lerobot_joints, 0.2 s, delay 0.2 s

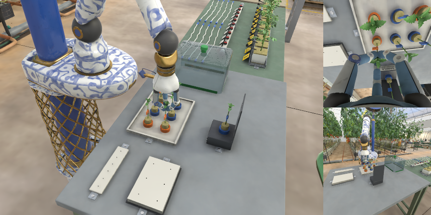R joints 3 22 -14 119 11 39 -82, 446 -94 120, 3 2 -100, 52 85 3, 0, tips 0 -7 145, 7 5 145, -7 4 145. Torso joints 589. Base. Camera 726 -745 719, -32 69 -65, 90 43 3
{"j1.pos": 2.7, "j2.pos": 22.3, "j3.pos": -13.9, "j4.pos": 118.9, "j5.pos": 10.7, "j6.pos": 38.7, "j7.pos": -82.4, "grip.pos": 0, "thumb_x.pos": 0.0, "thumb_y.pos": -7.0, "thumb_z.pos": 145.1, "index_x.pos": 7.3, "index_y.pos": 4.5, "index_z.pos": 145.1, "middle_x.pos": -7.1, "middle_y.pos": 4.1, "middle_z.pos": 145.2, "t1.pos": 589.5, "forward.pos": 0.0, "left.pos": 0.0, "turn_left.pos": 0.0}

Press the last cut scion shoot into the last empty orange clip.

{"j1.pos": 2.8, "j2.pos": 23.0, "j3.pos": -13.7, "j4.pos": 118.6, "j5.pos": 10.9, "j6.pos": 38.4, "j7.pos": -82.5, "grip.pos": 0, "thumb_x.pos": 0.0, "thumb_y.pos": -5.8, "thumb_z.pos": 144.6, "index_x.pos": 4.5, "index_y.pos": 3.4, "index_z.pos": 143.5, "middle_x.pos": -4.6, "middle_y.pos": 2.5, "middle_z.pos": 143.8, "t1.pos": 589.5, "forward.pos": 0.1, "left.pos": 0.1, "turn_left.pos": 0.0}
